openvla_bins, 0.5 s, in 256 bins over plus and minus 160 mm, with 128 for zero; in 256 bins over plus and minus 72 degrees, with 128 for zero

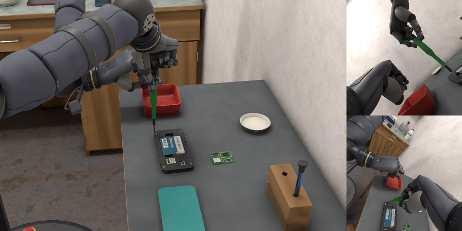R -41 -70 944, 9 81 58, 23 -58 78, 3, tips 16 34 124, 16 59 125, 6 45 63, -10 43 56, -22 42 50. L -37 -82 1071, 85 30 43, -50 68 53, 0, tips 21 -44 80, 18 -48 125, 6 -43 74, -10 -40 67, -22 -39 60. Base. Camera 1489, -1 -83 -56

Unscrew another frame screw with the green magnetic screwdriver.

129 128 127 129 214 186 0 128 128 128 128 128 128 128 128 128 128 128 128 128 128 128 128 128 128 128 128 128 0 128 128 128 128 128 128 128 128 128 128 128 128 128 128 128 128 128 128
